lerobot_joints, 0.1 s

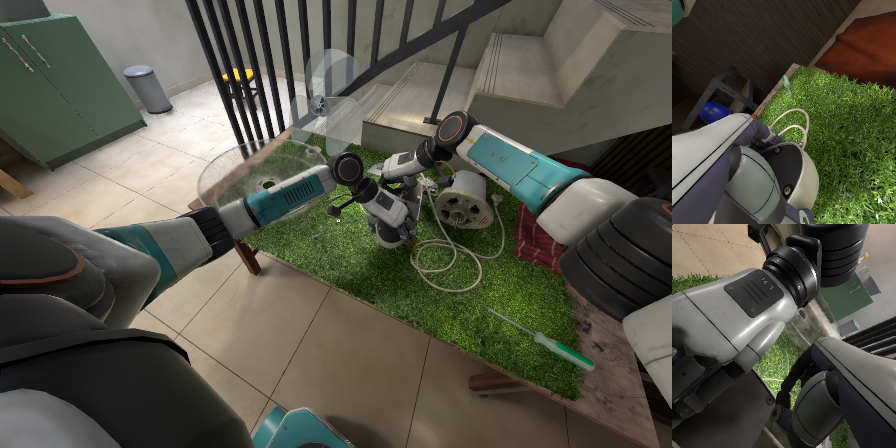R joints 90 -3 -86 45 -74 59 109, 648 163 120, 17 2 -98, -26 96 -3, 0, tips 18 40 104, 20 53 103, 7 32 71, -8 29 65, -18 31 58. L joints 41 37 -33 97 80 -67 -63, 552 116 67, 18 -15 -97, -5 98 -17, 80, tips 15 -1 122, 21 -95 122, 4 -97 124, -13 -104 119, -28 -93 102. Torso joints 185. Camera 175 42 544, 53 35 -77, 55 -84 0
{"right_j1.pos": 89.7, "right_j2.pos": -2.7, "right_j3.pos": -86.1, "right_j4.pos": 44.5, "right_j5.pos": -74.2, "right_j6.pos": 58.8, "right_j7.pos": 109.0, "right_grip.pos": 0, "right_thumb_x.pos": 18.2, "right_thumb_y.pos": 40.2, "right_thumb_z.pos": 103.6, "right_index_x.pos": 19.6, "right_index_y.pos": 53.1, "right_index_z.pos": 103.0, "right_middle_x.pos": 7.1, "right_middle_y.pos": 32.2, "right_middle_z.pos": 70.9, "right_ring_x.pos": -7.8, "right_ring_y.pos": 29.0, "right_ring_z.pos": 64.5, "right_little_x.pos": -17.6, "right_little_y.pos": 31.1, "right_little_z.pos": 57.6, "left_j1.pos": 41.1, "left_j2.pos": 37.4, "left_j3.pos": -32.5, "left_j4.pos": 97.3, "left_j5.pos": 80.1, "left_j6.pos": -67.4, "left_j7.pos": -62.6, "left_grip.pos": 86, "left_thumb_x.pos": 14.5, "left_thumb_y.pos": -0.8, "left_thumb_z.pos": 122.4, "left_index_x.pos": 21.2, "left_index_y.pos": -94.7, "left_index_z.pos": 121.6, "left_middle_x.pos": 3.7, "left_middle_y.pos": -97.5, "left_middle_z.pos": 123.7, "left_ring_x.pos": -13.0, "left_ring_y.pos": -103.9, "left_ring_z.pos": 118.9, "left_little_x.pos": -28.1, "left_little_y.pos": -92.6, "left_little_z.pos": 102.5, "t1.pos": 184.9}

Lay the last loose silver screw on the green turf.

{"right_j1.pos": 89.9, "right_j2.pos": 0.8, "right_j3.pos": -86.1, "right_j4.pos": 48.8, "right_j5.pos": -74.3, "right_j6.pos": 58.9, "right_j7.pos": 110.0, "right_grip.pos": 0, "right_thumb_x.pos": 18.9, "right_thumb_y.pos": 48.1, "right_thumb_z.pos": 98.7, "right_index_x.pos": 21.6, "right_index_y.pos": 45.1, "right_index_z.pos": 97.0, "right_middle_x.pos": 7.0, "right_middle_y.pos": 32.2, "right_middle_z.pos": 70.7, "right_ring_x.pos": -8.1, "right_ring_y.pos": 29.2, "right_ring_z.pos": 63.5, "right_little_x.pos": -17.0, "right_little_y.pos": 31.1, "right_little_z.pos": 57.9, "left_j1.pos": 40.9, "left_j2.pos": 37.4, "left_j3.pos": -32.4, "left_j4.pos": 97.4, "left_j5.pos": 80.1, "left_j6.pos": -67.2, "left_j7.pos": -62.5, "left_grip.pos": 70, "left_thumb_x.pos": 15.3, "left_thumb_y.pos": -22.0, "left_thumb_z.pos": 121.3, "left_index_x.pos": 20.2, "left_index_y.pos": -89.9, "left_index_z.pos": 122.5, "left_middle_x.pos": 3.9, "left_middle_y.pos": -91.5, "left_middle_z.pos": 124.3, "left_ring_x.pos": -11.7, "left_ring_y.pos": -94.8, "left_ring_z.pos": 121.3, "left_little_x.pos": -28.1, "left_little_y.pos": -93.5, "left_little_z.pos": 102.6, "t1.pos": 184.8}
